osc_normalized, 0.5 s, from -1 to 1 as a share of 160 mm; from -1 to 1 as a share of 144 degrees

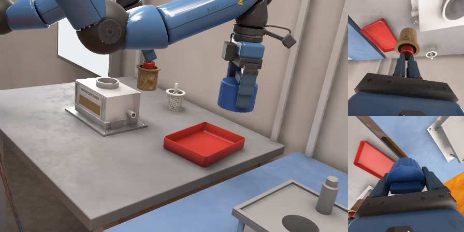R 581 -274 219, 0 0 -100, -35 -94 0, 83. L 516 47 231, 46 -7 -88, 17 99 1, 11. Base. Camera 40 -906 461, 49 80 -35, 87 -48 12

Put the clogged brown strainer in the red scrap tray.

[0.000, 0.000, 0.000, 0.000, 0.000, 0.000, -0.49, 0.408, -0.611, -0.086, -0.001, 0.002, -0.056, 1.00, 0.000, 0.000, 0.000]
